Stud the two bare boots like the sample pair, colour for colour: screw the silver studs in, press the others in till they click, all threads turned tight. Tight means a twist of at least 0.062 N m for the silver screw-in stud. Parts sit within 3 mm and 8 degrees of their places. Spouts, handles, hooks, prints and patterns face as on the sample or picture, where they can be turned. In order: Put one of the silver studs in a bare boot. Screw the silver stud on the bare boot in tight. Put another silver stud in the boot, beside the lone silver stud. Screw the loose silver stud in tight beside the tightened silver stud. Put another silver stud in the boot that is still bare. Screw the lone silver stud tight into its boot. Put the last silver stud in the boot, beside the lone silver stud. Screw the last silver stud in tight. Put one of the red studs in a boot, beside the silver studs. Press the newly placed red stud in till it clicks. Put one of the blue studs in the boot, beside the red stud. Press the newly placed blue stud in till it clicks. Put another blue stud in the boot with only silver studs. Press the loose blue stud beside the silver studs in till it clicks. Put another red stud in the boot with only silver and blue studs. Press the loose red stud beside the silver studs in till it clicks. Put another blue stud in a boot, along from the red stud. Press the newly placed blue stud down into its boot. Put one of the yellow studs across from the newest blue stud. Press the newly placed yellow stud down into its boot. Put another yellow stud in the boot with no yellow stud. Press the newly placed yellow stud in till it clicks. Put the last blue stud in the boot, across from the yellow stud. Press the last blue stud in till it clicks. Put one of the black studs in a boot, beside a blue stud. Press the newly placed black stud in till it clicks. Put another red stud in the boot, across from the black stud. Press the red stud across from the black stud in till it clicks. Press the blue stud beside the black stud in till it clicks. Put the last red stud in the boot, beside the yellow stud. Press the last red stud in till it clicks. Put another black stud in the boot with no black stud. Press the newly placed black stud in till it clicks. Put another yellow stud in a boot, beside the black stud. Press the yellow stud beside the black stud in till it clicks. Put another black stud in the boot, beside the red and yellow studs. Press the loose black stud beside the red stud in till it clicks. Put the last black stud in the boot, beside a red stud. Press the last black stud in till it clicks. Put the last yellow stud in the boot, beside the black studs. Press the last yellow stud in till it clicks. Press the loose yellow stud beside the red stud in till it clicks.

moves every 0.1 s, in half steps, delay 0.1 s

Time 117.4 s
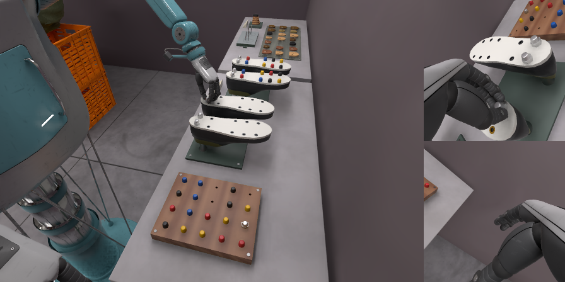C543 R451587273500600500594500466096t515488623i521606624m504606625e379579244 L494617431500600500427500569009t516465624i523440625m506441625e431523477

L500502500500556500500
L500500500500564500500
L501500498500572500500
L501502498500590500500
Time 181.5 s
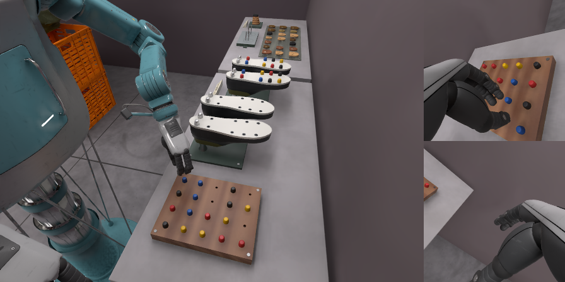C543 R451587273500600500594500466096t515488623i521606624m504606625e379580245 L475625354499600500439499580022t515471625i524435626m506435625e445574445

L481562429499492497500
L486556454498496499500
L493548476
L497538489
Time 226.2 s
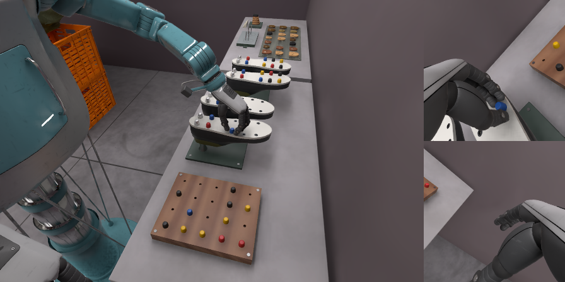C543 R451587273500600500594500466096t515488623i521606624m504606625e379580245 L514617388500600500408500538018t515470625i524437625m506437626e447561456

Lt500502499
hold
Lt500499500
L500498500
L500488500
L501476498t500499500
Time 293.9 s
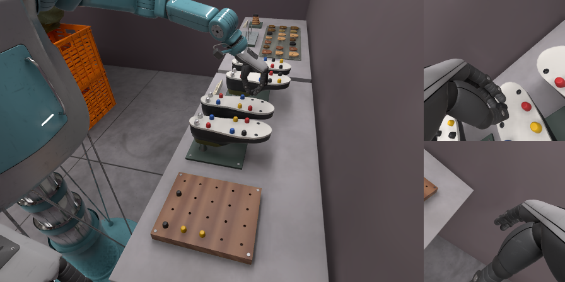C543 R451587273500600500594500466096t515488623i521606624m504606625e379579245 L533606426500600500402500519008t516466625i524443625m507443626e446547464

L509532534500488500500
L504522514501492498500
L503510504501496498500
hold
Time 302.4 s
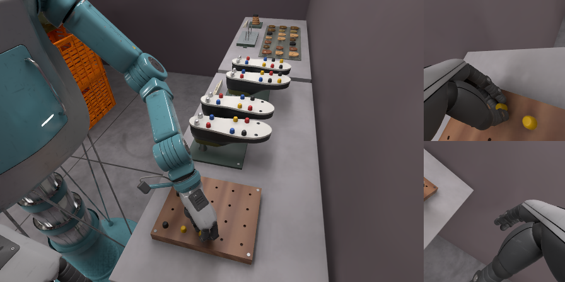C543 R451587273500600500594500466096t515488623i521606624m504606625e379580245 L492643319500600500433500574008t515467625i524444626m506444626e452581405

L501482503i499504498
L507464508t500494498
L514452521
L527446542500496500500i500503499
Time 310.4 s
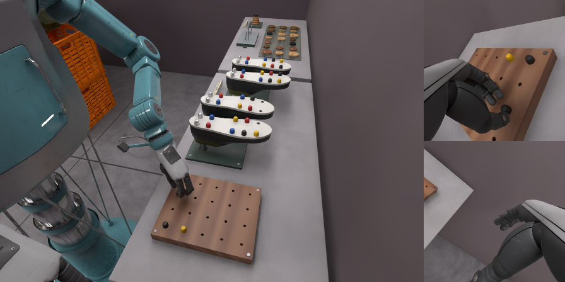C543 R451587273500600500594500466096t515488623i521606624m504606625e379580245 L474641350500600500428500569022t515471624i524434625m506434626e442581438

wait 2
L500500500
hold
Lt500498500i500503500m500504500
L500502500t500495500i500505500m500506500
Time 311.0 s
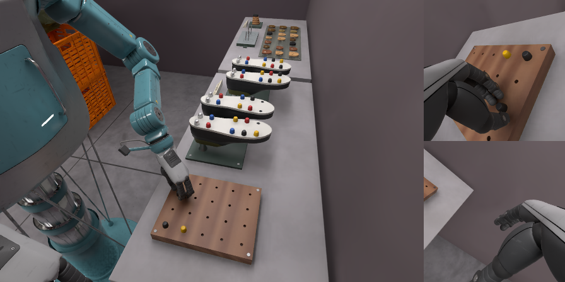C543 R451587273500600500594500466096t515488623i521606624m504606625e379580245 L474643350500600500427500569022t515471624i524434625m506434626e441582437

L500504500i500505500m500506499
Lt500496500i500505500m500506499
Lt500496500i500505500m500505500
Lt500496500i500505500m500504500
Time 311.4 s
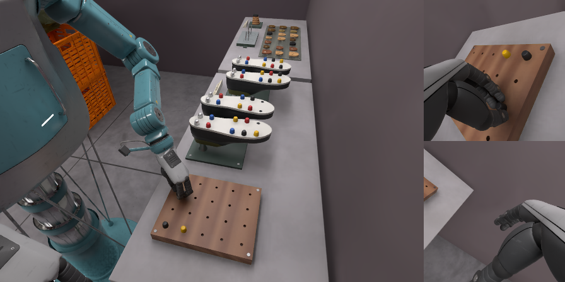C543 R451587273500600500594500466096t515488623i521606624m504606625e379580245 L474643350500600500427500569011t515467624i524441626m506442625e441582437

Lt501500500i500506500m501500500
Lt501497499i500501499m500501499
Lt501492498i499502499m500503499
Lm500504499
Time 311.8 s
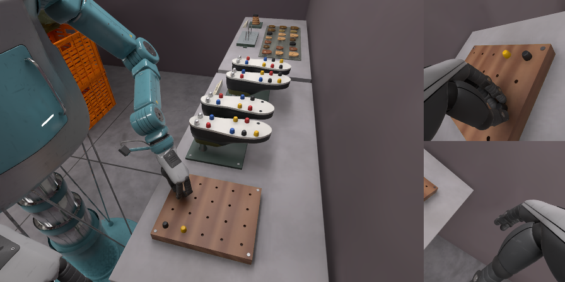C543 R451587273500600500594500466096t515488623i521606624m504606625e379580245 L474643350500600500427500569009t515467625i524443626m506443625e441582437

L500500500i499503499m500503499
L500494500m500504498
L502482501i499504498
L509464505
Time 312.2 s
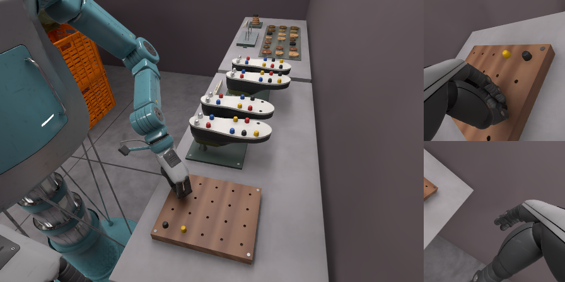C543 R451587273500600500594500466096t515488623i521606624m504606625e379580245 L474642350500600500428500569008t515466625i524443625m507443625e441581438

L519448515
L539434530500496500500
L556428544500490500500e531450535
L569430553500488500500
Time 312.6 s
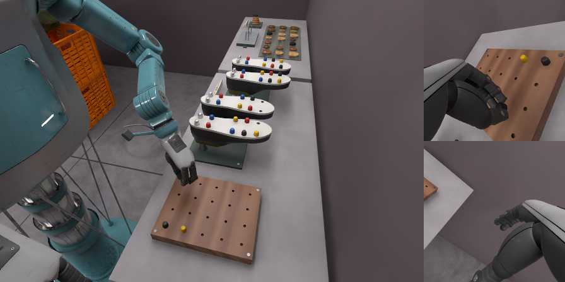C543 R451587273500600500594500466096t515488623i521606624m504606625e379580245 L480631354500600500426500567008t515466625i524443625m507444625e444577441

L575436558500486500500
L578440562500484500500
L580446563500482500500
L583452565502482501500
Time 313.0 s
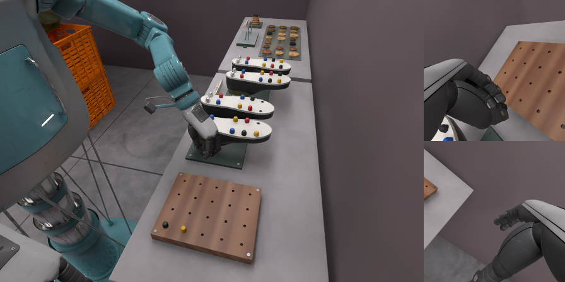C543 R451587273500600500594500466096t515488623i521606624m504606625e379580245 L495617367500600500419501559008t515466625i524443625m507444625e449566449

L585456566502482501500
L586462569500482500500
L588470569500482500500
L589480570500482500500
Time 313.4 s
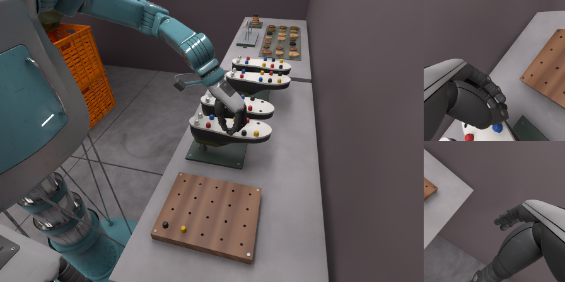C543 R451587273500600500594500466096t515488623i521606624m504606625e379580245 L513609381500600500412500548008t515466625i524443625m507444625e451558453

L589490568500482500500
L580504563501482498500
L567518552501484498500
L543526534500488500500
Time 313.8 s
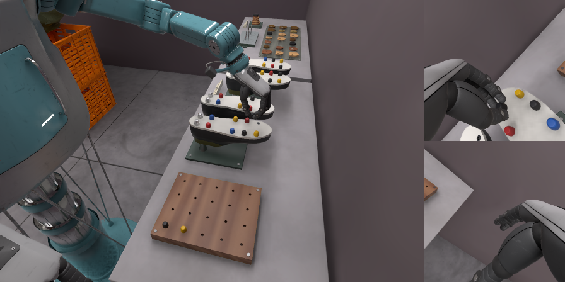C543 R451587273500600500594500466096t515488623i521606624m504606625e379579245 L531608395500600500407500536008t515466625i524443625m507444625e453555453

L523524517501490498500t500492498i500503500
L508516506501494498500
hold
hold
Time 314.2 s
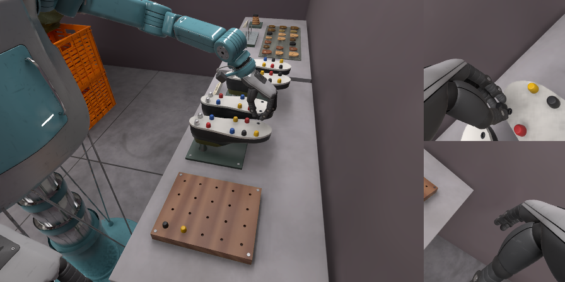C543 R451587273500600500594500466096t515488623i521606624m504606625e379580245 L535612399500600500405500531008t515466625i525443626m507443625e454557450

hold
L502510501
L502520501
L502522501
L500516500
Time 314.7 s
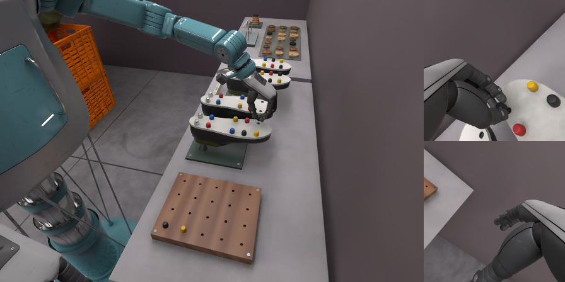C543 R451587273500600500594500466096t515488623i521606624m504606625e379580245 L535614399500600500405500531008t515466625i525443626m507443625e454558450

L500512500
L498510499
L500508500
hold
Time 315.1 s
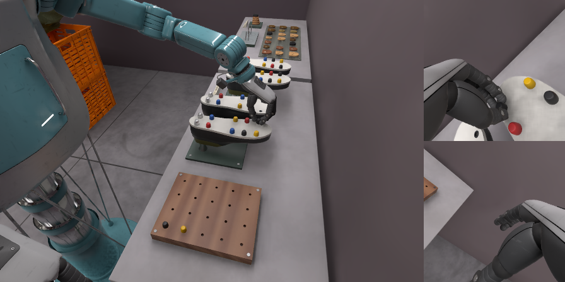C543 R451587273500600500594500466096t515488623i521606624m504606625e379580245 L535616399500600500405500531008t515466625i525443626m507443625e454559449

hold
Lt500494498i499502499m500503499
L500502500t500498500i500501500m500501500
Lt500501500i500499500m500499500
Lt500501500i500499500m500499500
Lt500502500i500498500m500498500
Lt500502500i500497500m500497500
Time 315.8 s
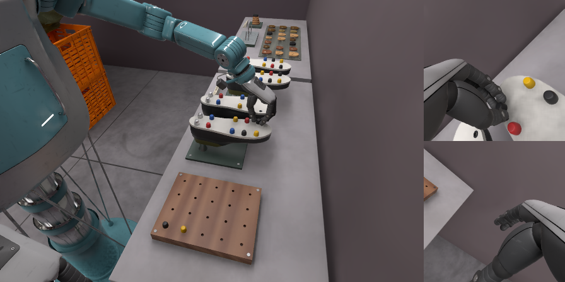C543 R451587273500600500594500466096t515488623i521606624m504606625e379580245 L535617399500600500405500531010t515467625i525442626m507442625e454559449

Lt500505500i500492500m500493500
Lt500506500i500492500
Li499495500
Lt501504499
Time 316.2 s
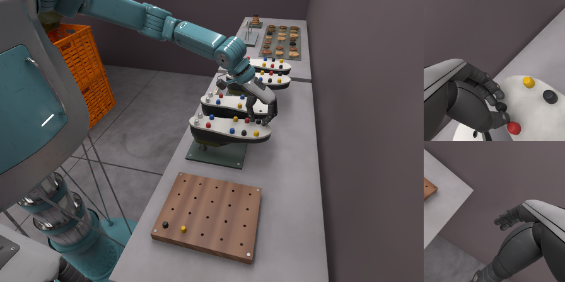C543 R451587273500600500594500466096t515488623i521606624m504606625e379580245 L535617399500600500405500531022t515472625i525435626m507436625e454559449

hold
hold
L500498500i500501499
L500488500
L500476500e505484507
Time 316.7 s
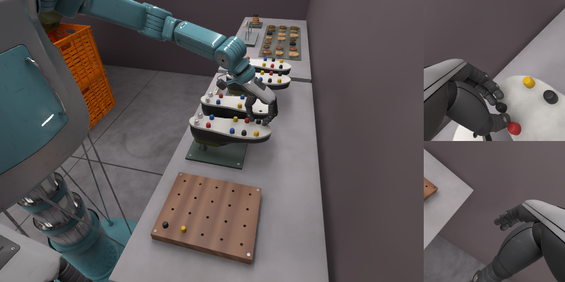C543 R451587273500600500594500466096t515488623i521606624m504606625e379580245 L535617399500600500405500531024t515473624i524435625m507435625e454559449

L506472497t500500501
L514480494t500497501
L522492493
L523504492
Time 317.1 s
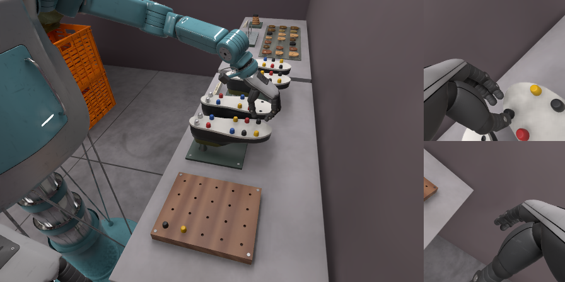C543 R451587273500600500594500466096t515488623i521606624m504606625e379580245 L537612398500600500405500531023t516473625i524435625m507435625e456557449

L516516495
L506528501
L500534504
L496544507
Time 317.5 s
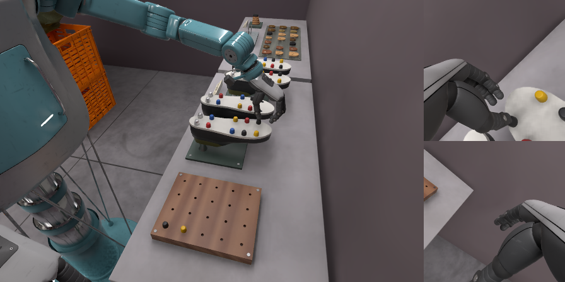C543 R450587273500600500594500466096t515488623i521606624m504606625e379579245 L540613397500600499405501531023t516473625i524435625m507435625e458558445

L496546507t499499500
Lt499498500
hold
Lt498498500
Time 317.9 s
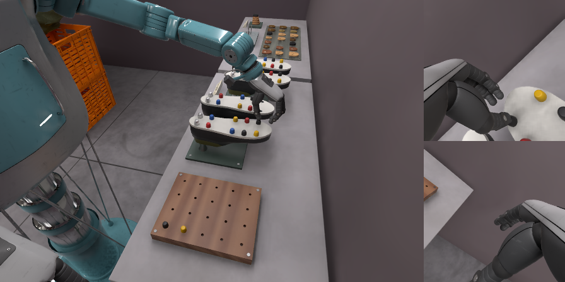C543 R450587273500600500594500466096t515488623i521606624m504606625e379580245 L540614397500600499405500531023t516472624i524435625m507435625e458558445

L499544506
hold
hold
L498520504
L496498498t498497500
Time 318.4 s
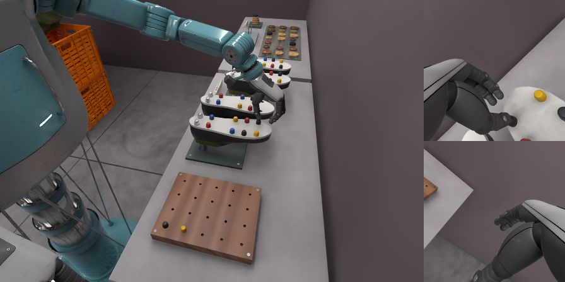C543 R450587273500600500594500466096t515488623i521606624m504606625e379580245 L540614397499600500405499531021t516471624i524435625m507435625e458558445

L490480490
L476466476
L453474457499504497500t501501501
L435492438498510499500
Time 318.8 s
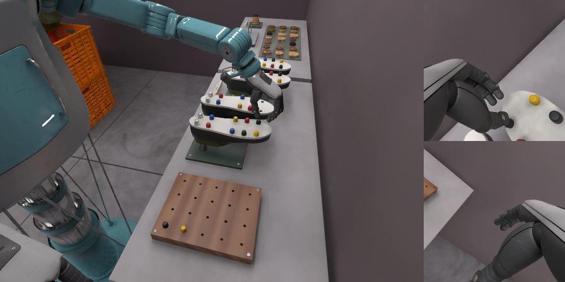C543 R451587273500600500594500466096t515488623i521606624m504606625e380580245 L537609394500600500405500531020t514470624i524435625m507435625e457557447

L427506429500514500500t501501500
L426512426500518500500
L422518425500520500500
L422522425500520500500e496518486
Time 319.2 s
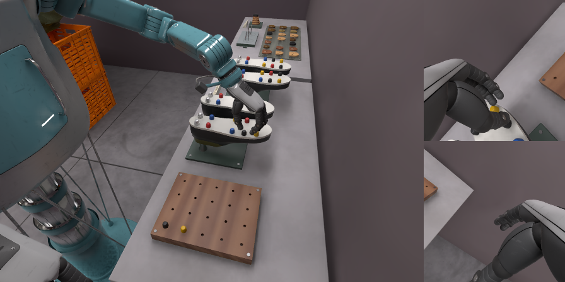C543 R451587273500600500594500466096t515488623i521606624m504606625e379580245 L522611379500600500409500541021t515471624i524435625m507435625e455560447

L424524425500520500500
L426524426499522502500
L423528427499522502500
L425528428500522500500
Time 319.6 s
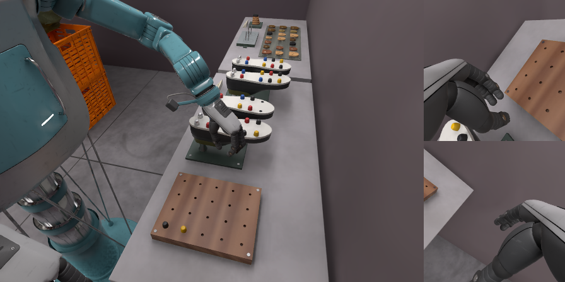C543 R451587273500600500594500466096t515488623i521606624m504606625e379579245 L506615363500600500416500554021t515471624i524435625m507435625e454565444

L425530428500524500500
L426532426499524502500
L428534427500522500500
L427536429500520500500
